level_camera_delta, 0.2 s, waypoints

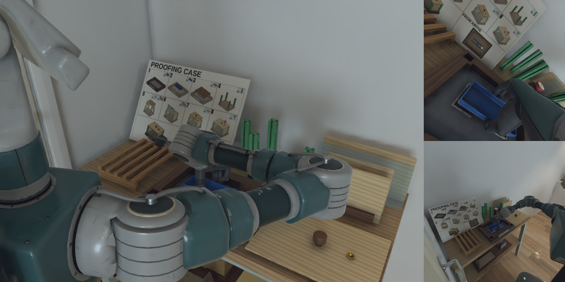R -11 617 829, 3 100 -3, 54 0 84, 50, tips 15 12 125, 23 78 125, 6 77 125, -10 43 56, -22 42 51. Base. Camera 662, -1 49 87, 100 1 0

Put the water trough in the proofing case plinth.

R500510500500500500485t502530494i499484497m500486497r500500500l500500500 B500500500
